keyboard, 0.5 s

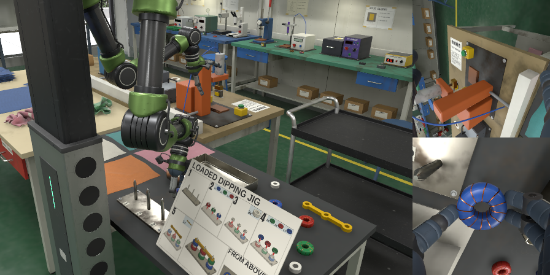R -80 712 1131, 4 100 8, 34 -8 94, 47, tips 0 -32 145, 12 32 147, -12 32 147. L 23 456 1688, 55 67 51, -49 74 -46, 126, tips 0 75 145, 12 -74 147, -12 -74 147. Base. Camera 814, 1 41 91, 100 -2 0

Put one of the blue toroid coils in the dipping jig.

R> a38 r16 s25 k2 e14 j2 x15
